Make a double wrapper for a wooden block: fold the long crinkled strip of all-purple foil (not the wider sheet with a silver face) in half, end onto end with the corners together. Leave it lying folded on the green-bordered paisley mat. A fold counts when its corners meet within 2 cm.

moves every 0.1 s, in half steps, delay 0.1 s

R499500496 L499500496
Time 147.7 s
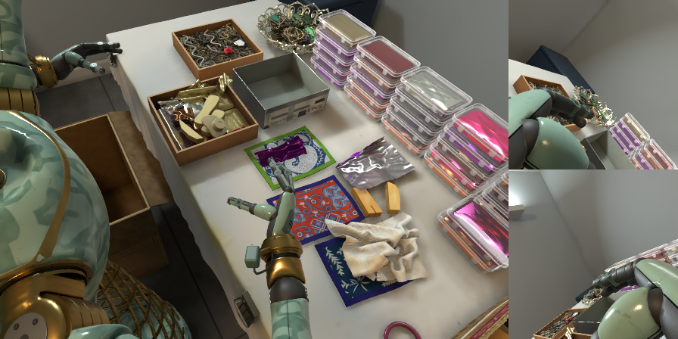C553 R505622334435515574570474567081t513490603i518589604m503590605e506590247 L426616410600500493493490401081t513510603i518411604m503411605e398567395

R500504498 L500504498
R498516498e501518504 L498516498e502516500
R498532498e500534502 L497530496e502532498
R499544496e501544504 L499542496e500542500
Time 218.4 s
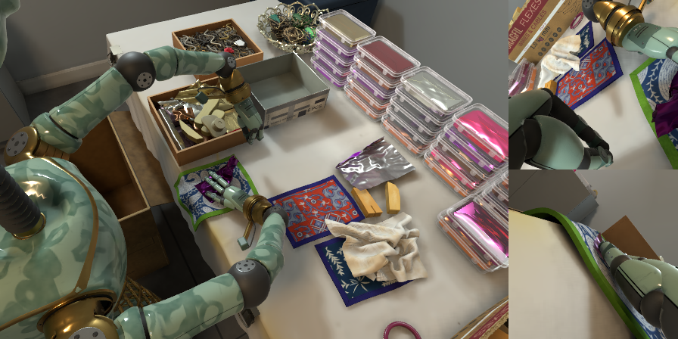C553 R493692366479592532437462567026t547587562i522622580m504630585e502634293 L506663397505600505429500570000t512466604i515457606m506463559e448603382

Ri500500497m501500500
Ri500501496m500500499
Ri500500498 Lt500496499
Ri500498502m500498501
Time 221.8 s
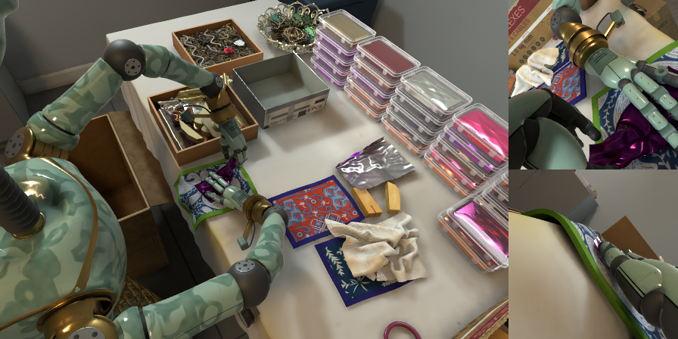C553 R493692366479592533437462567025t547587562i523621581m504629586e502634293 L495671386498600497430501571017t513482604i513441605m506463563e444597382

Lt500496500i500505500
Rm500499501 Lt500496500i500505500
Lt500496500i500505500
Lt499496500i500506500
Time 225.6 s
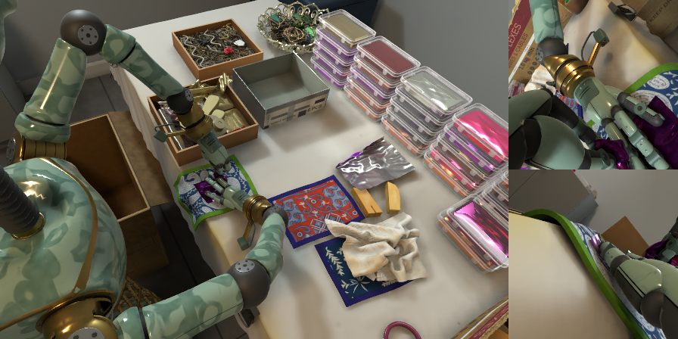C553 R492691366479592533437462567025t547587562i522620581m504629586e502634293 L487667373515598515428501569000t512470606i515459605m506463556e428584384

Ri500497504 L487506480505498495500
Rm500499501 L490504485505498495500
L493504491504498497500
Rm499499501 L495502495
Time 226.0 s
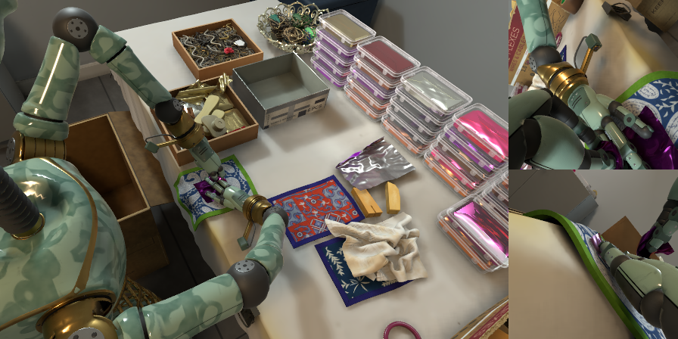C553 R493691366479592533437461567025t547587562i522621581m504629586e502634293 L485668370519596519427501568000t512470606i515460605m506463556e424586388

L497500496
hold
hold
L495502497502500498500
Rm499500501 L493504493505500495500
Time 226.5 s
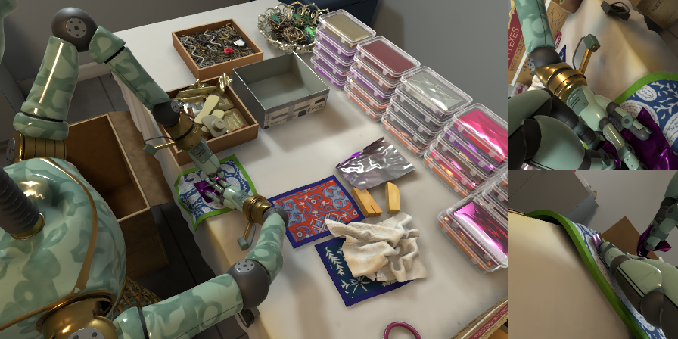C553 R493691366479592533437461567025t547587562i522621581m504629586e502634293 L484668370519596520426500568000t512470606i515460605m506463556e424587388

Ri501496504 L490506487507500495500
L488506486509500493500e484534531
Rm499500499 L488508486511500490500e483542535
L486508486511500490500
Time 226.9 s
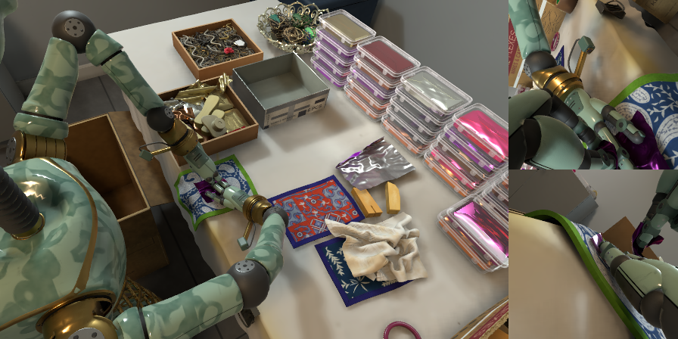C553 R492691366479592533437461567025t547587562i522621581m504629586e502634293 L483670368524594526426500568000t512470606i515460605m506463556e420594395

Rm498501498 L488506486511500490500
Rm498501498 L490506487511500490500
L492504489507500493500
R499504496498500498500 L495502491503500495500
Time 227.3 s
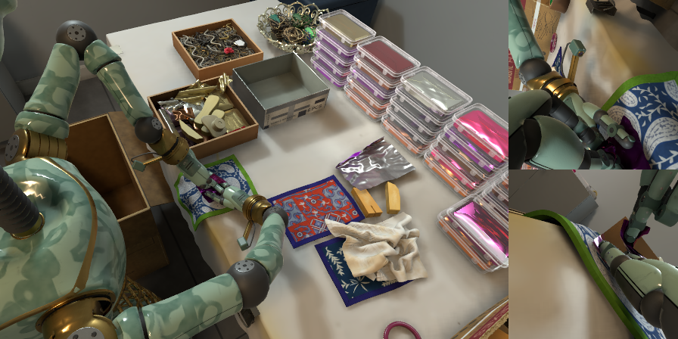C553 R492691366479592533437461567025t547587562i522620582m504629586e502634293 L481671366531589533426500568000t511470606i515460605m506463556e418600398

Rm498501497
Rm498501497
Rm497501496
Ri502496504
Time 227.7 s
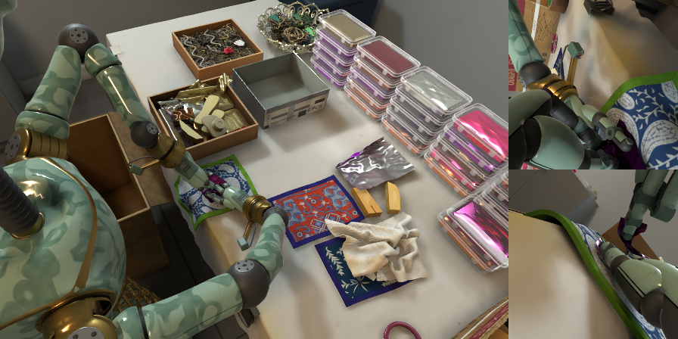C553 R492692366478592533436461567025t547587562i522621581m504629586e502634293 L480671366532589534426501568000t511470606i515460605m506463556e418600398

Ri502496504m497501495
Rm498500498
Rm498501497
Ri502495505m498502497 L500500498502500500500
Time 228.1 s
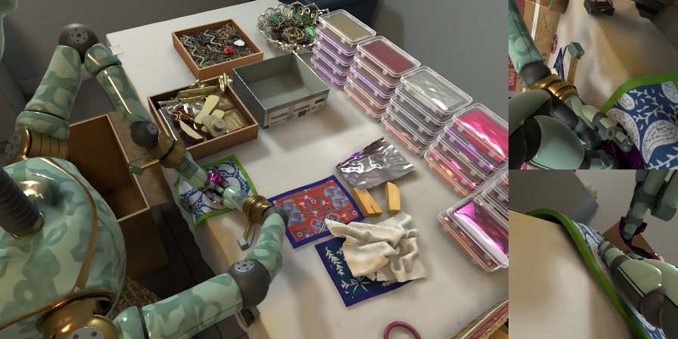C553 R492692366479592532437462567026t547587562i522621580m503630581e502634293 L480671366532589534426501568000t511470606i515460605m506463556e418600398

Rm499499502 Lt502494498i500502499m500500501
Rm499498504 Lt502504499i499490501m500500504
Rm499497505 Lt501511499i498482501m500500505
Rm499500502 Lt501512499i498480501m500500505
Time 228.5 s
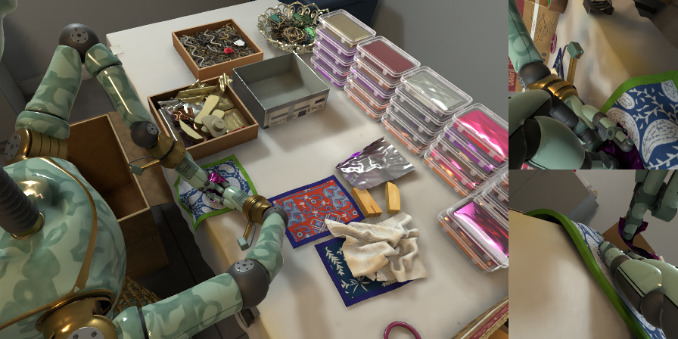C553 R492692366479592532437462567025t547587562i523621580m502629584e502634293 L480671366532588534426500568003t513474605i514453606m506463559e418600398

Ri502495506m501500502 Lt500509499i499485499
Lt500504500i499493499
Lt500501500i500498500
hold
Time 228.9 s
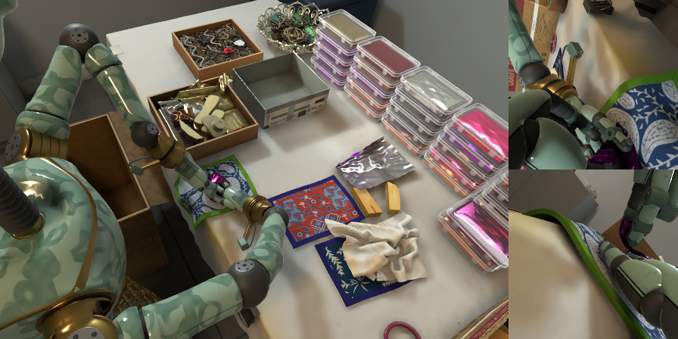C553 R493692366478592532437461567025t547587562i523621581m503629585e502634293 L480671366532588534426500568018t513482604i513440606m506463562e418600398

Ri501494506m501499501
hold
R497502496
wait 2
Ri500495505 L497496496498500500500
L495490497496500503500
L495482495495502507500
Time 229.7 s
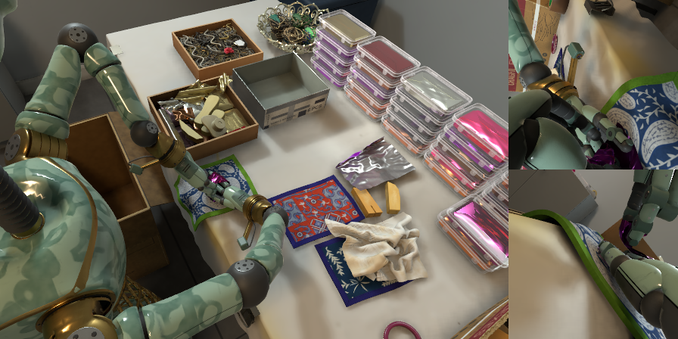C553 R492691366478592532437461567025t547587562i523620581m503629586e502634293 L480670366531589533426501568018t513482604i513440606m506463562e418599398

Rm501500501 L495474495493502509500
L494470499489504510500
L495470505488506512500
Rm500499500 L500468516484506517500
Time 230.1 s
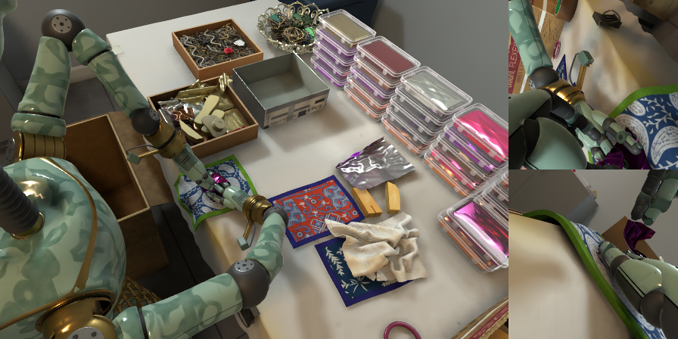C553 R492691366478592532437462567025t547587562i523620581m504629586e502634293 L479664366525594525429500570018t513482604i513440606m506463562e416587390

L506464529481508519500e556416385
Rm500500499 L512462539481508519500e568452401
L514470540481510519500e565494448
L516486542481510521500
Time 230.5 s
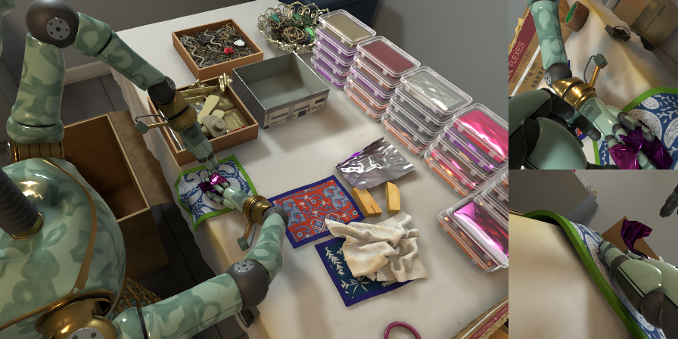C553 R493691366478592532437462567025t547587562i523620581m504629585e502634294 L481657374512599510433501574018t513482604i513440606m506463562e428575371

Rm500500501 L521496543481510523500
L523502543483508521500
Ri500496505 L522504541485508518500
L519504532490506514500
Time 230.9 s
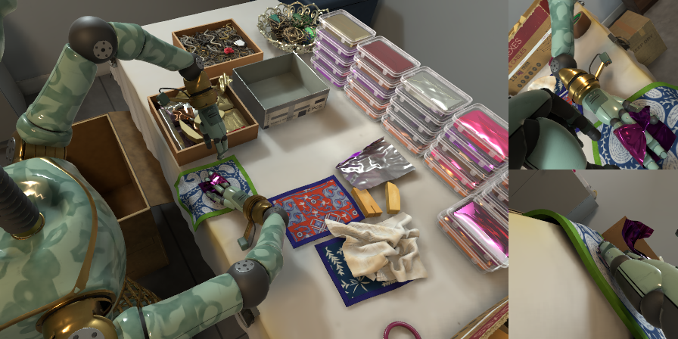C553 R493692366478592532437461567025t547587562i523620581m504629585e502634293 L485657383496600496438500579018t513482604i513440606m506463562e439585376

L511502519495502507500
Rm499500500 L503500508498500502500
hold
Ri500495505
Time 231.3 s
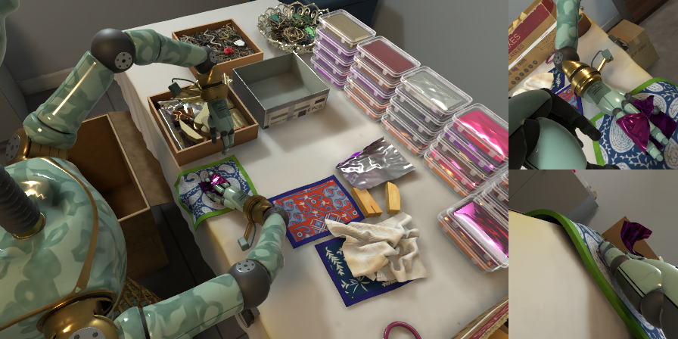C553 R493691366478592533437461567025t547587562i523621581m503629585e502634293 L487657386492599494439500579018t513482604i513440606m506463562e442589378

Ri500495505
L499500496
R498504498 L499502490498500502500
L497502478495500505500
L497504464491498509500
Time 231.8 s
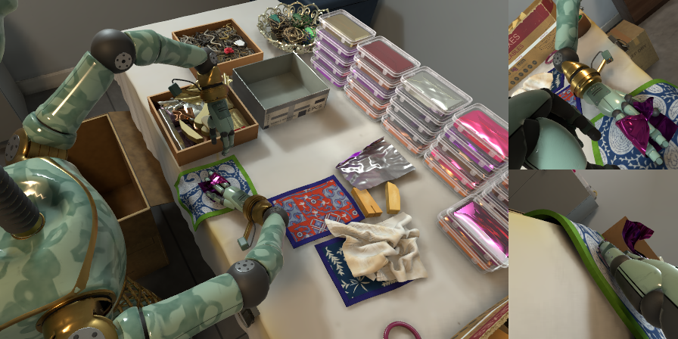C553 R493692366478592533437461567025t547587562i523621581m503629585e502634293 L487657384490599492439500579018t513482604i513440606m506463562e442589377

L495508452488496514500
L494510446488496516500
L492512447488498514500
Ri499495505 L491516455492498511500
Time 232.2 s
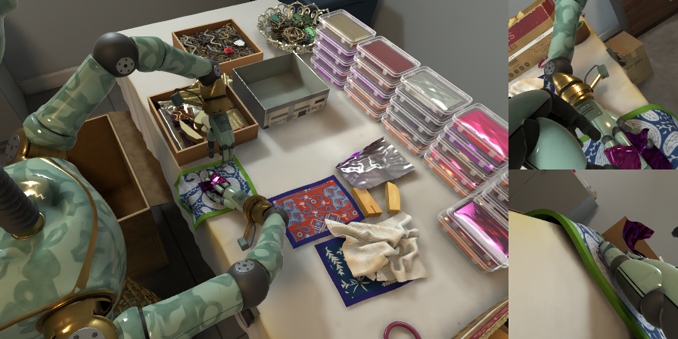C553 R493692366478592533437461567025t547587562i523621581m503629585e502634293 L486659373479596483437500578018t513482604i513440606m506463562e445589374

L493520465495498507500
L492522477e513510492
L492522487498500500500
Rm501500500 L495520491
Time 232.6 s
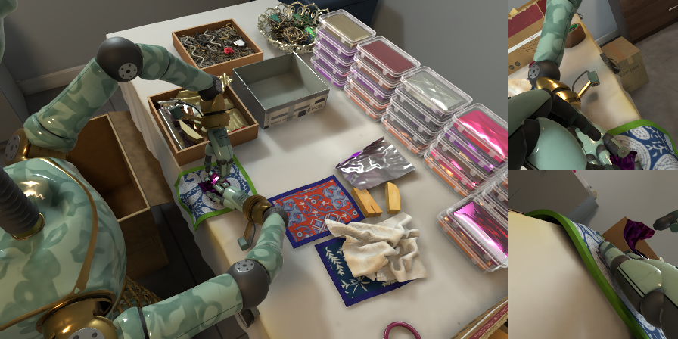C553 R492692366478592533437461567025t547587562i522621581m503630585e502634294 L484664367476595480436500577018t513482604i513440606m506463562e447590372

L497518494
L495514497
L495510497
L498504498
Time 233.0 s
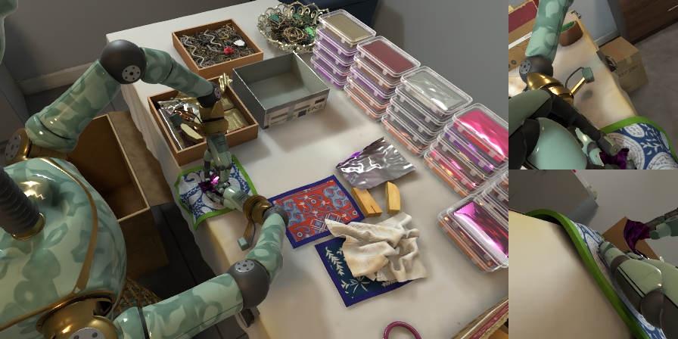C553 R492692366478592533437461567025t547587562i522621581m504630585e502634294 L484667367476595480437501577018t512482604i513440606m506463562e447591373

hold
hold
Ri500495506 Lt500495500i500506500
Lt500494500
Li500507500
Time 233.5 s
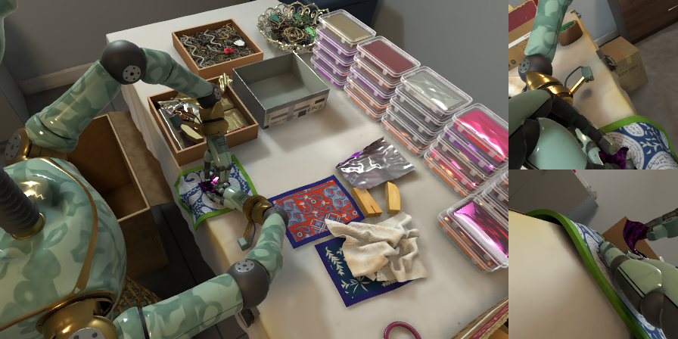C553 R493692366478592533437461567026t547587562i523621581m504630585e502634293 L484667367477595480436501577013t513479605i513444606m506463562e447591373

R498504498 Lt500495500i500507500
Lt500496500i501507500
Lt500496500i501507500
Lt500496500i501507499
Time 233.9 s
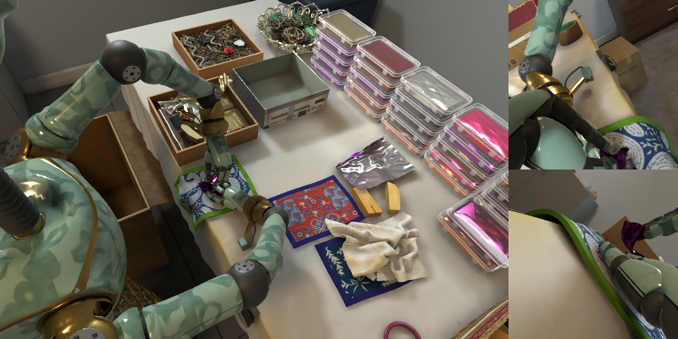C553 R493692366478592533437461567026t547587562i523621581m504630585e502634293 L484667367477595480436501577004t513474605i513451606m506463562e447591373

Ri499494506 Lt500495500i501507499
Lt500495500
Lt500495500i501505499
Lt500495500i501505499
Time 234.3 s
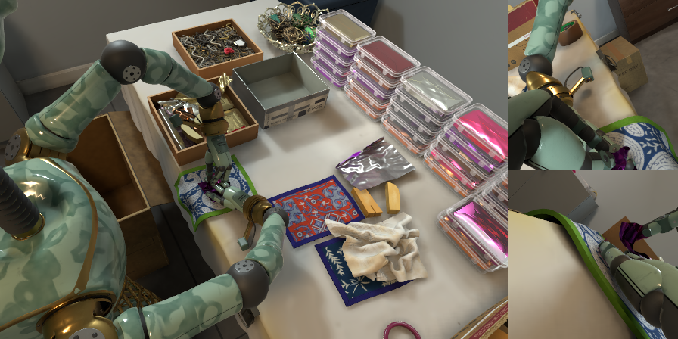C553 R492692366478592533437461567025t547587562i522621581m504630585e502634294 L484667367477595480436501577000t513469605i514458605m506463562e447591373

Lt500494500
Ri500494506 Lt500493500i500504499
Lt500491499
Lt500493498
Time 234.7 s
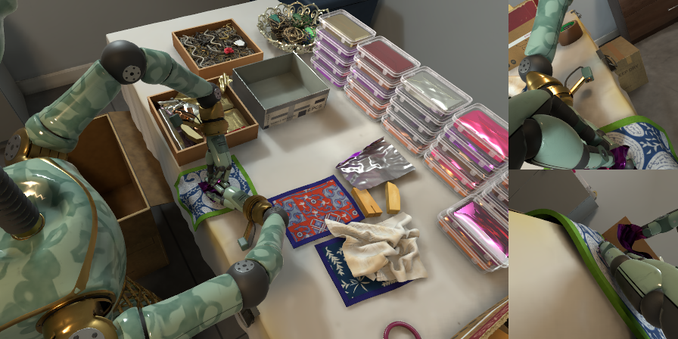C553 R492692366478592533437461567025t547587562i523621581m504630585e502634294 L484667367477595480436501577000t512467606i514457605m506463562e447591373

Lt501487496i501509497m500500498
Li502510496m500500497
hold
Lt502486496m500500497
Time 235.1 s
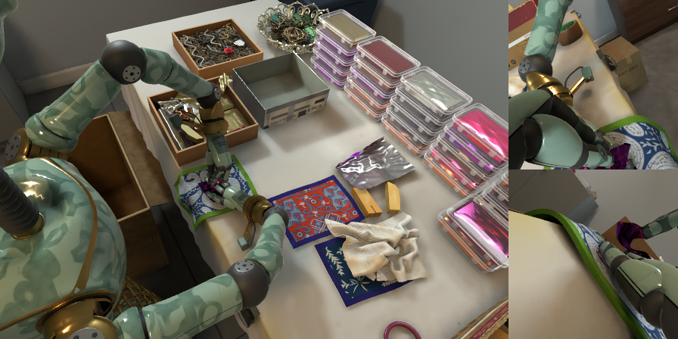C553 R492692366478592533437461567025t547587562i523621581m504630585e502634294 L484667367477595480436501577000t512467606i515458605m506463560e447591373

Li501510496
Lt501486496m500500497
Ri499494506
Lm500500497
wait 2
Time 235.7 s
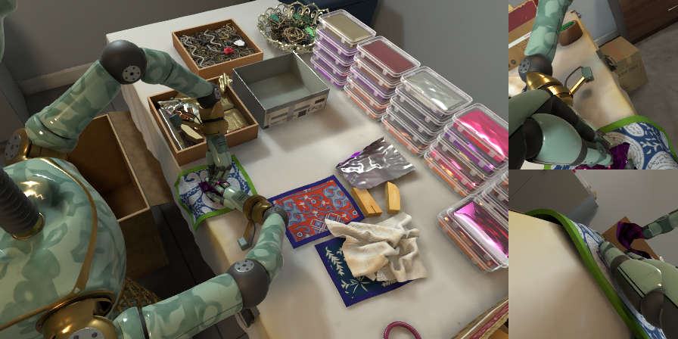C553 R492692366478592533437461567025t547587562i522621581m504630585e502634294 L484667367477595480436501577000t512466606i514457606m506463555e447591373

L496500499502496500500
Ri499494507 L494500501502494500500
L490502503502490498500
L487502506503484495500
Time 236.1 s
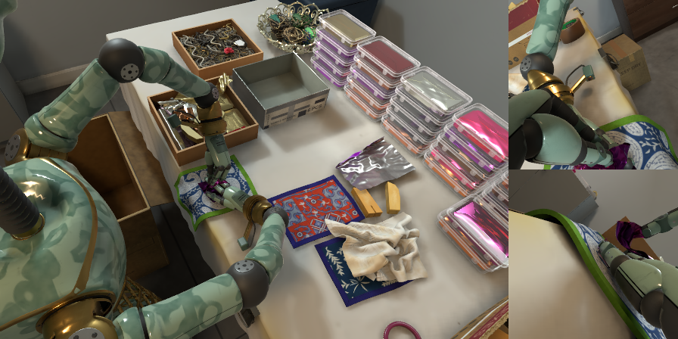C553 R493692366478592533437461567026t547587562i522621581m504630585e502634294 L483668367478595480433500574000t512466606i514457606m506463554e446590373

L483502507505482495500
Ri499493507 L481502507505482495500
L482502505505482495500
L482504503506482497500
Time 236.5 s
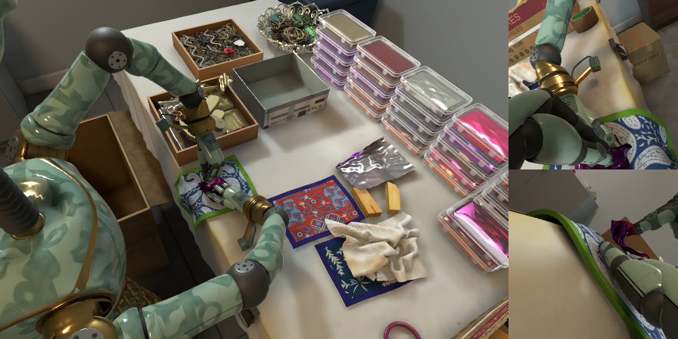C553 R492692366478592533437461567025t547587562i522620582m504630585e502634294 L479668369485597481423500564000t512466606i514457606m506463554e441586375

L482504501504482497500
Ri500493506 L484504500504482497500
L484504500506484497500
L486504498506484497500e486492502
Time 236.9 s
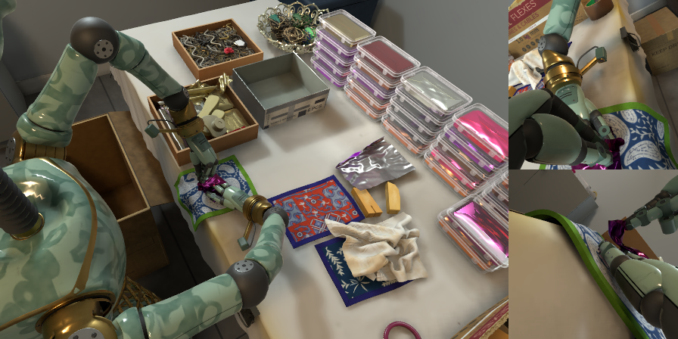C553 R492692366478592533437461567025t547587562i522620581m504630585e502634294 L476669370489598482415500553000t512465606i514457606m506463554e436583376

L488504498506484497500e486492504
L487504496506484497500e485494506
L491502495504488497500
L493502497502494500500
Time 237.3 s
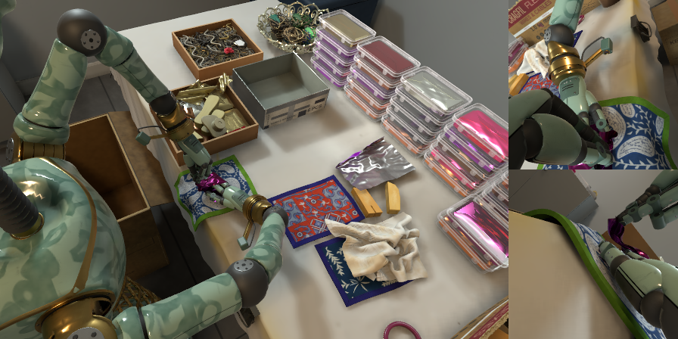C553 R492692366478592533437461567025t547587562i522620581m504630585e502634294 L474670369494599485410501543000t512465606i514457606m506463554e432581377

Ri500494507
hold
hold
Rm499499500
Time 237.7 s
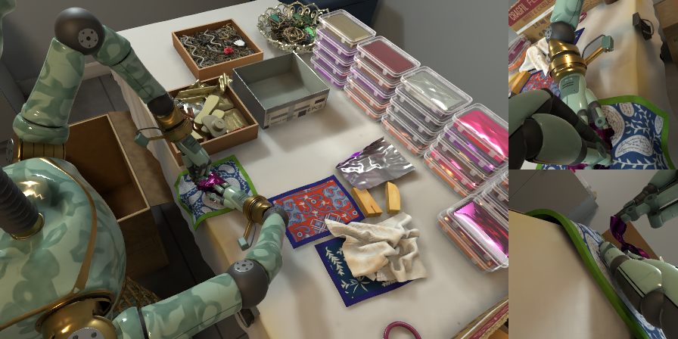C553 R493692366478592533437461567025t547587562i523621581m504630585e502634294 L474670369493599485409500542000t512465606i514457606m506463554e431581377

L498500498500498500500
Rm499499500
L497500496502498500500
L493502497502496500500
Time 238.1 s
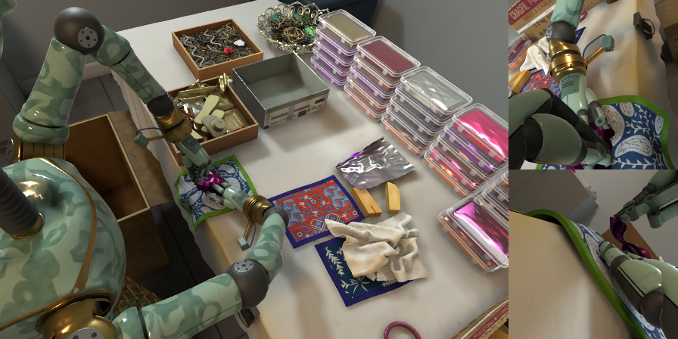C553 R492692366478592533437461567025t547587562i523620581m504629585e502634294 L473670369494599486409500541000t512465606i514457606m506463554e431581377

Rm499500501 L491502497500494498500
L490502500500492500500
L490502500502492500500
L490500500502492500500
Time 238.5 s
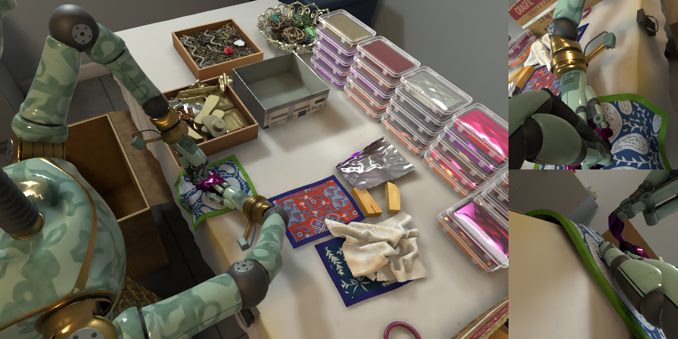C553 R492692366478592533437461567025t547587562i522620581m504629585e502634294 L472670369495599486407500536000t512465606i514457606m506463554e428581380

L491500497502494500500
L494502499500494500500
L494502499500496500500
hold
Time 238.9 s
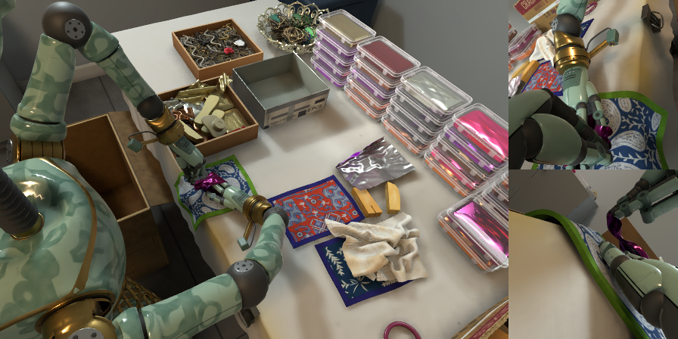C553 R492692366478592533437461567025t547587562i522620581m504629586e502634294 L470671370496599486405500532000t512465606i514457606m506463554e425581381

hold
hold
Rm500499501 L500496498
L502492500
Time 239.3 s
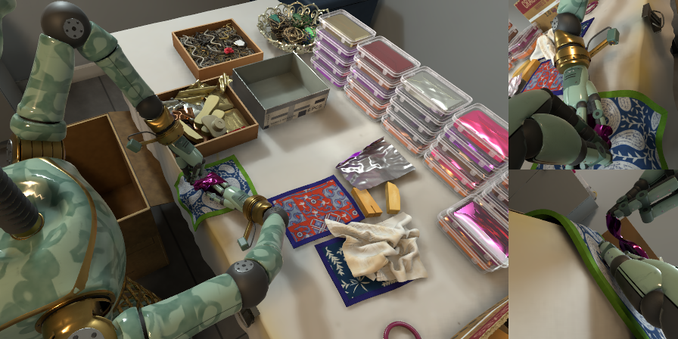C553 R492692366478592533437461567025t547587562i522620581m504629586e502634294 L470670370496599486405500532000t512465606i514457606m506463554e425580381

L505488503500496500500
L507484507
L509480509500496500500
L511478508500494500500
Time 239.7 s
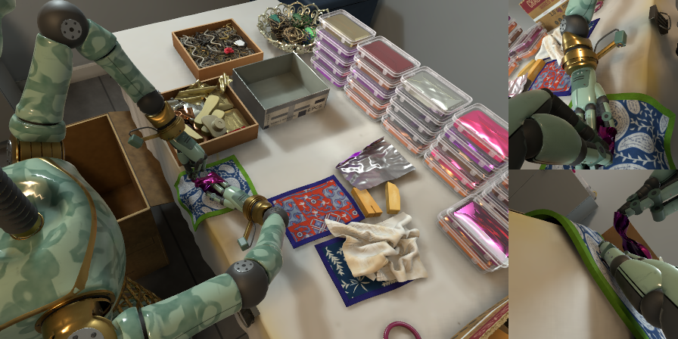C553 R492692366478592533437461567025t547587562i523620582m504629586e502634294 L472667371496599486404500529000t512465606i514457606m506463554e426578377

L512480510500494500500
L514480512500494500500
Rm499499500 L516480514500494500500
L518482513502494500500
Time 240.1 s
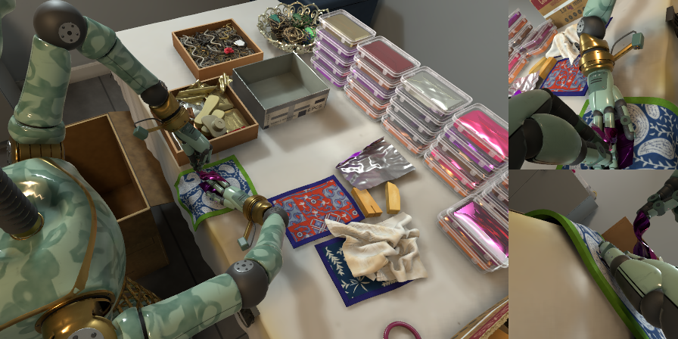C553 R492692366478592533437461567025t547587562i523620581m504629586e502634294 L475662374496599486403500525000t512465606i514457606m506463554e427576372

L520486513502494498500
L520488513500494498500
Rm500499501 L520488515500494500500
Rm500499502 L522488515500496500500
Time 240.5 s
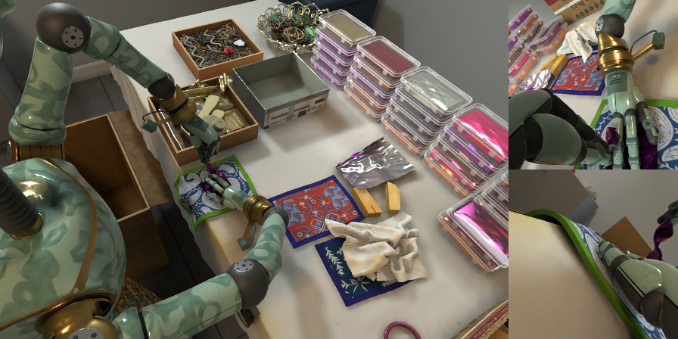C553 R492692366478592533437461567025t547587562i523620581m503628585e502634294 L480659378497599486402500520000t511465606i514457606m506463554e430576370

L522490513500496500500
Rm501500501 L522496513500496500500
Ri499494506 L522502515500494498500
L522504515498494498500e527518504
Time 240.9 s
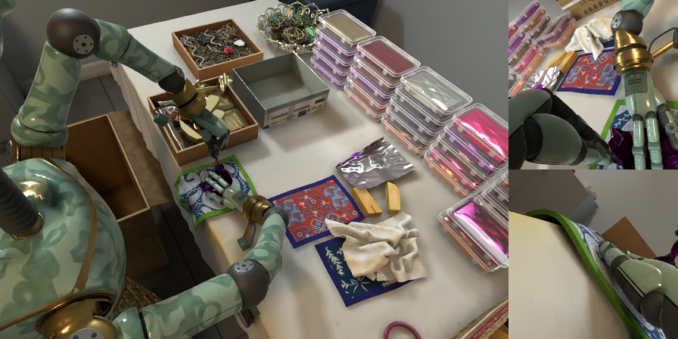C553 R492692366478592533437461567025t547587562i523620581m504629586e502634294 L486658381498599485401500517000t511465606i514457606m506463554e433577370

L522506515498496500500
L522508515498496500500
L522510513498496500500
L522510513498496500500
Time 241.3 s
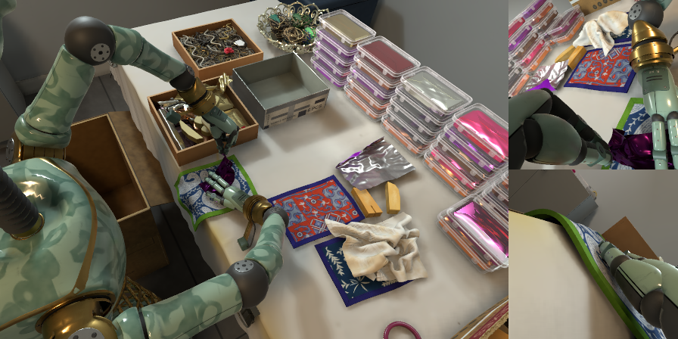C553 R492692366478592533437461567025t547587562i523620581m504629586e502634294 L491660385498599483401500514000t511465606i514457606m506463554e439581371

L520512511498496498500
L518516509498496498500
L515516508498498500500
L513516508498498500500
